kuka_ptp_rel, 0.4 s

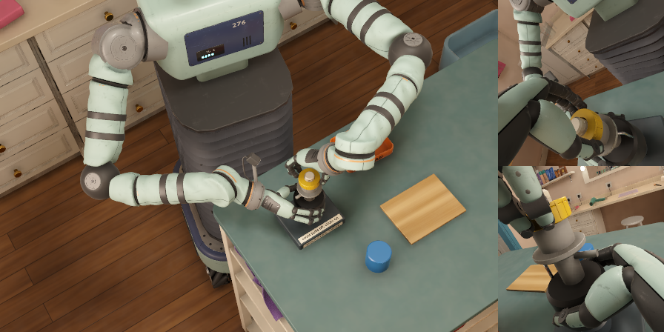R joints 48 38 -52 108 -146 34 -101, 479 58 94, -16 89 -43, 99 17 -1, 63, tips 13 4 104, 18 79 105, 4 80 105. L joints 92 43 -67 78 163 -109 -45, 477 61 191, 0 0 -100, 72 70 0, 44, tips 11 -11 104, 18 -68 105, 3 -69 105. Torso joints 243. Camera 1239 -251 1565, -51 12 -85, 34 94 -7

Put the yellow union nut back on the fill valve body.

R: PTP_REL {A1 0.01, A2 -0.01, A3 -0.02, A4 -0.06, A5 0.04, A6 -0.03, A7 -0.02}
R: GRIP(48.1)
L: PTP_REL {A1 -2.74, A2 10.61, A3 0.32, A4 16.77, A5 -21.16, A6 29.77, A7 22.77}
L: GRIP(53.3)
L: SET_thumb({thumb_x 1.8, thumb_y 6.3, thumb_z 0.7})
L: SET_index({index_x 0.0, index_y -3.4, index_z 0.0})
L: SET_middle({middle_x 1.0, middle_y -0.3, middle_z 0.0})
